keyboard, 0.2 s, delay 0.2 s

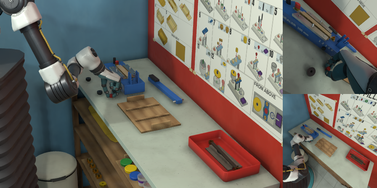R -134 842 1825, 0 100 0, 92 0 39, 9, tips 15 33 125, 24 56 127, 6 57 125, -10 40 58, -21 40 53. Base. Camera 859, 0 42 91, 100 0 0

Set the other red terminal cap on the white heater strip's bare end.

> d1 r30 w2 x9 index -1 -1 0 ring -1 1 -1
